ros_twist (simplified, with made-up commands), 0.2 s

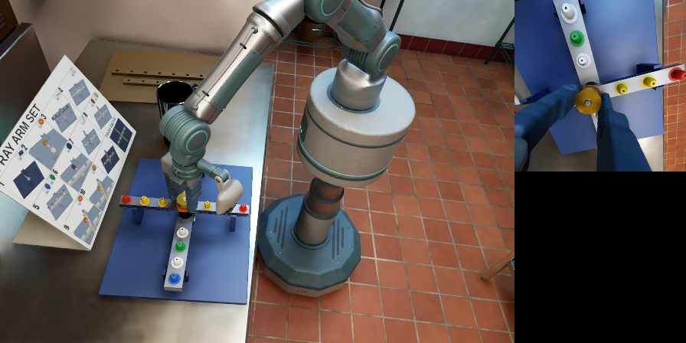R 431 504 1003, 0 0 -100, -91 41 0, 36. Base. Camera 262 1022 1777, 3 -65 -76, -98 -15 10

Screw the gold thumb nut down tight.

twist: {linear: {x: 0.020, y: 0.026, z: 0.000}, angular: {x: 0.01, y: 0.00, z: -1.81}}
gripper: {position: 0.023}
cmd_vel: {linear: {x: 0.000, y: 0.000}, angular: {z: 0.00}}
